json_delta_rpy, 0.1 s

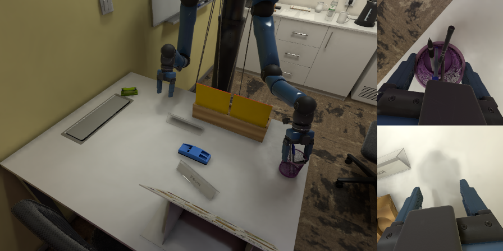R 535 -119 402, 33 7 -94, -14 -98 -12, 72. L 663 598 411, 31 21 -93, 55 -84 0, 84. Base. Camera 1417 462 1144, -66 -32 -68, -46 89 3

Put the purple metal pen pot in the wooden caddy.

{"left": {"position": {"x": -0.3, "y": -0.4, "z": 11.5}, "grip": 0.79}}
